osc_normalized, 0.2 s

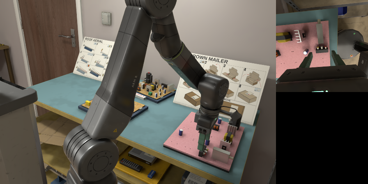R 431 -212 69, 0 0 -100, -100 -1 0, 65. Base. Camera -286 -362 568, 77 49 -41, 54 -84 3

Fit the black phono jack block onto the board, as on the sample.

[0.003, -0.005, -0.110, 0.000, 0.000, 0.000, -0.18, 0.000, 0.000, 0.000]
